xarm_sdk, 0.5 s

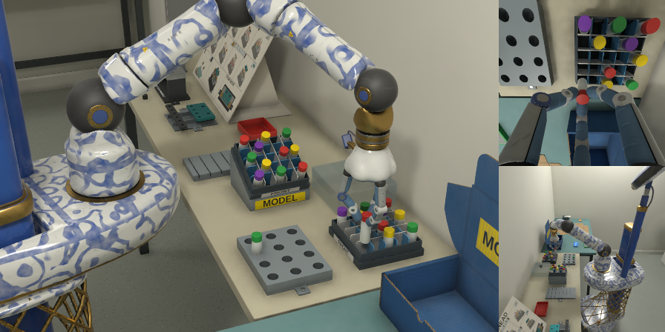R 392 -412 111, 0 0 -100, 69 -72 -1, 15, tips 0 -15 147, 15 8 146, -13 8 146. Base. Camera -450 -1193 818, 52 71 -47, 80 -60 -2
arm.set_servo_cartesian([392.4, -412.1, 111.0, -179.7, 0.1, 43.6])
arm.set_gripper_position(89)
arm.move_thumb(0.0, -14.6, 146.6)
arm.move_index(14.6, 8.3, 146.1)
arm.move_middle(-12.9, 7.6, 146.1)
base.move(0.0, 0.0, 0.0)

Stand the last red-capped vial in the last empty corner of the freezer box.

arm.set_servo_cartesian([392.2, -412.0, 66.2, -179.8, 0.1, 43.6])
arm.set_gripper_position(0)
arm.move_thumb(0.0, -5.3, 142.5)
arm.move_index(3.4, 1.2, 140.0)
arm.move_middle(-2.7, 1.4, 140.9)
base.move(0.0, -0.1, 0.0)
